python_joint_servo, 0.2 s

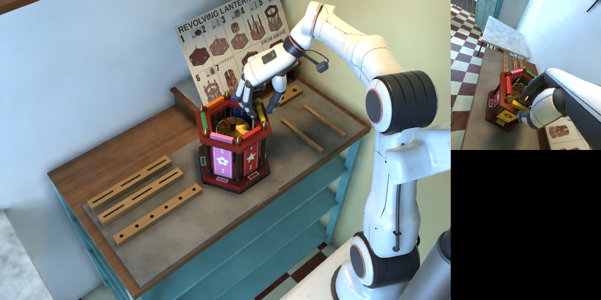R joints 29 14 94 14 89 -126, 574 -117 239, 0 4 -100, 51 86 3, 27, tips 21 42 177, 34 90 178, 9 90 178, -14 57 89, -30 54 82. Torso joints 483. Base. Camera -92 539 1129, 52 -41 -75, -64 -77 -2
arm.servo_j([0.498, 0.245, 1.644, 0.245, 1.562, -2.193])
arm.gripper.move(0.027)
arm.move_thumb(0.021, 0.042, 0.177)
arm.move_index(0.034, 0.090, 0.178)
arm.move_middle(0.009, 0.090, 0.178)
arm.move_ring(-0.014, 0.057, 0.089)
arm.move_little(-0.030, 0.054, 0.082)
torso.move(0.483)
base.move(0.000, 0.000, 0.000)

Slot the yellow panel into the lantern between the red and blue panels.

arm.servo_j([0.498, 0.232, 1.606, 0.216, 1.612, -2.179])
arm.move_index(0.034, 0.091, 0.178)
arm.move_middle(0.009, 0.091, 0.178)
arm.move_ring(-0.014, 0.057, 0.092)
arm.move_little(-0.029, 0.055, 0.084)
